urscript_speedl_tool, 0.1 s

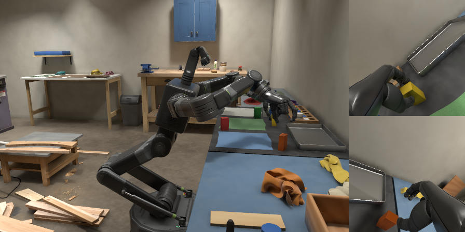R 470 321 1226, 20 97 -16, 74 -26 -62, 52, tips 15 13 124, 23 81 126, 6 80 125, -10 40 66, -21 39 60. L 562 403 1621, 28 95 -11, -89 31 35, 19, tips 15 -26 124, 24 -60 126, 6 -61 125, -10 -40 59, -21 -40 53. Base. Camera 459, 0 24 97, 100 2 0

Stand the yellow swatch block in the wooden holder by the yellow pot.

speedl(in_tool([0.000, 0.000, 0.000, 0.00, 0.00, 0.00]), a=5) # right
rq_move(116) # right
set_thumb([0.000, 0.000, 0.000]) # right
set_index([0.000, 0.000, 0.000]) # right
set_middle([0.000, 0.000, 0.000]) # right
set_ring([0.000, 0.000, 0.000]) # right
set_little([0.000, 0.000, 0.000]) # right
speedl(in_tool([0.000, 0.000, 0.000, 0.00, 0.00, 0.00]), a=5) # left
rq_move(244) # left
set_thumb([0.000, 0.000, 0.000]) # left
set_index([0.000, 0.000, 0.000]) # left
set_middle([0.000, 0.000, 0.000]) # left
set_ring([0.000, 0.000, 0.000]) # left
set_little([0.000, 0.000, 0.000]) # left
set_base([0.000, 0.000, 0.00])
